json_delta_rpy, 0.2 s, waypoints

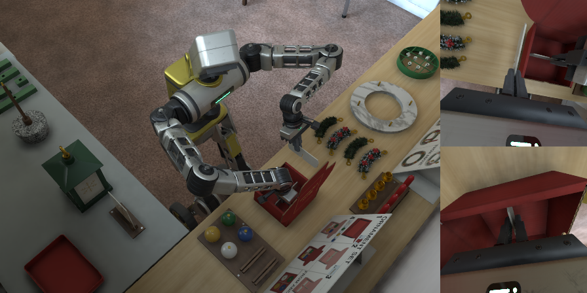R 470 -36 885, 0 18 -98, -100 -1 0, 9. L 401 114 1004, 34 0 -94, 1 -100 0, 2. Base. Camera 795 -673 2299, -39 38 -84, 70 71 -1

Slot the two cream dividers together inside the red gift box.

{"right": {"position": {"x": 0.1, "y": -2.5, "z": 3.3}, "rotation": {"roll": 12.4, "pitch": 0.3, "yaw": 0.0}}, "left": {"position": {"x": 16.1, "y": -47.1, "z": -8.0}, "rotation": {"roll": 0.1, "pitch": -0.1, "yaw": 0.0}, "grip": 0.00}}
